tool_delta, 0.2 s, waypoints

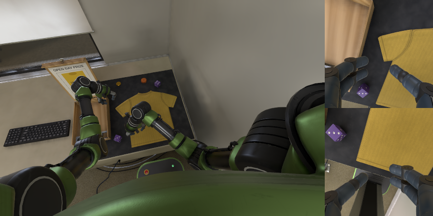R -154 811 243, 0 100 6, 80 -4 60, 36, tips 0 -27 145, 12 26 147, -12 26 147. L -359 808 454, -3 100 4, 91 1 42, 35, tips 0 27 146, 12 -26 146, -12 -26 146. Base. Head -12 64. Camera 1011, 0 90 44, 100 0 0

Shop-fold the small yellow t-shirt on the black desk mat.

R497473484503497510501t500500500i500500500m500500500 L510515485500497482501t500500500i500500500m500500500 B500500500
